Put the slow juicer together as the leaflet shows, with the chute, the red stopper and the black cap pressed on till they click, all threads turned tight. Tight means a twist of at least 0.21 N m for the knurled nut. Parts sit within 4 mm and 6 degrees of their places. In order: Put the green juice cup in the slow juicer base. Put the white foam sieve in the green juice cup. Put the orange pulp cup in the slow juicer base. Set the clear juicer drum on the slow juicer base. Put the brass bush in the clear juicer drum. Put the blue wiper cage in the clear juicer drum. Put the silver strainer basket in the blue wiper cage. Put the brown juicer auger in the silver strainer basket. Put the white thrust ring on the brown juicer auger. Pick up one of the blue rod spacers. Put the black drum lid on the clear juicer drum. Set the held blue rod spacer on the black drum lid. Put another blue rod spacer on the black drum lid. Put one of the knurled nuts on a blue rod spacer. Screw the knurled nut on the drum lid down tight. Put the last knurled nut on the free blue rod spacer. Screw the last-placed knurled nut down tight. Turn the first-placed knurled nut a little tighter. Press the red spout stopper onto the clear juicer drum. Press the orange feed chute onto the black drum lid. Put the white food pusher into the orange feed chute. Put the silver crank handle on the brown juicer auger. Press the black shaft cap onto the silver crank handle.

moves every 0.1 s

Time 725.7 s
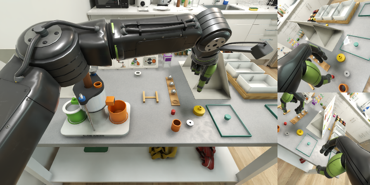C541 R606549300501600499499501600034t515522625i524572626m507572625r490540566l478539560e634552230 L556574343501600498448499415041t514481624i524426626m506425625r490460566l478461559e466527306 E500541

L506550497e507536509
L501553499e502542509
L499552499e502547508
L499551499e501546505
Re500501497 L499542499e502540501
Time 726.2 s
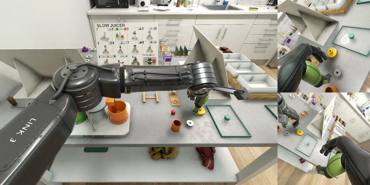C541 R606549300501600499499501600034t515522625i524572626m507572625r490540566l478539560e635552230 L558602342503600498450499414041t514481624i524426626m506425625r490460566l478461559e467550310 E500541

L499532498e504530500
Re501501499 L499517498
L498506499
hold
hold
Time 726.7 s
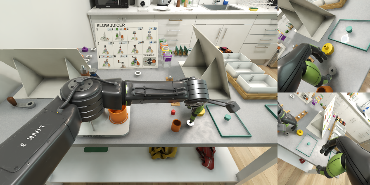C541 R606549300501600499499501600034t515522625i524572626m507572625r490540566l478539560e635552230 L558612342503600498450499414041t514481624i524426626m506425625r490460566l478461559e467557311 E500541

L499499499
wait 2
R498498499 L497498499
R497498500
hold
L499499500
